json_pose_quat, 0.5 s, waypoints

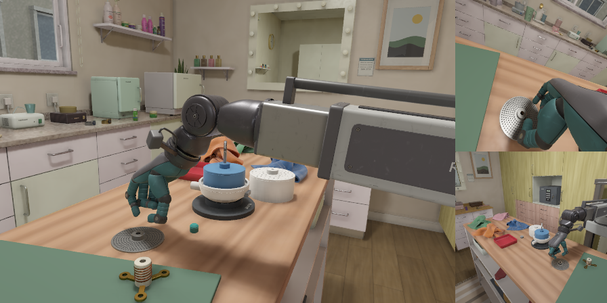R 712 11 32, 0 26 -97, 95 -31 -8, 16, tips 17 23 104, 17 73 106, 6 36 85, -9 31 78, -18 32 69. Base. Camera 368 434 284, 39 -90 -22, -92 -40 3
{"arm": {"position": [0.712, 0.011, 0.032], "rotation": [0.106, -0.805, -0.579, -0.078], "gripper": 0.016, "thumb": [0.017, 0.023, 0.104], "index": [0.017, 0.073, 0.106], "middle": [0.006, 0.036, 0.085], "ring": [-0.009, 0.031, 0.078], "little": [-0.018, 0.032, 0.069]}, "base": [0.000, 0.000, 0.000]}

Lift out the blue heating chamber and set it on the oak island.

{"arm": {"position": [0.658, -0.142, 0.159], "rotation": [0.082, -0.803, -0.583, -0.096], "gripper": 0.019, "thumb": [0.016, 0.021, 0.104], "index": [0.016, 0.075, 0.105], "middle": [0.006, 0.037, 0.086], "ring": [-0.009, 0.031, 0.077], "little": [-0.018, 0.033, 0.071]}}
